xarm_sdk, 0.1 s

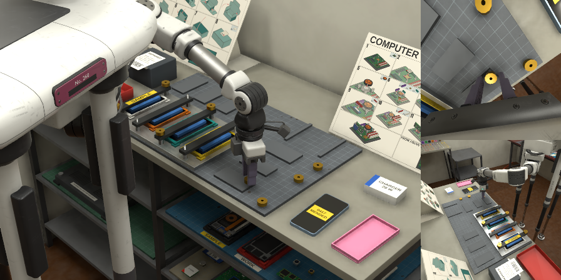R 522 -253 891, 0 0 -100, -72 -69 0, 34. Base. Camera -774 -891 1929, 73 42 -54, 49 -87 -2
arm.set_servo_cartesian([522.2, -252.8, 891.2, 179.8, -0.1, -46.3])
arm.set_gripper_position(259)
base.move(0.0, 0.0, 0.0)

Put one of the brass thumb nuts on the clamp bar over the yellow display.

arm.set_servo_cartesian([522.2, -252.8, 887.2, 179.8, -0.1, -46.3])
base.move(0.2, 0.0, 0.0)
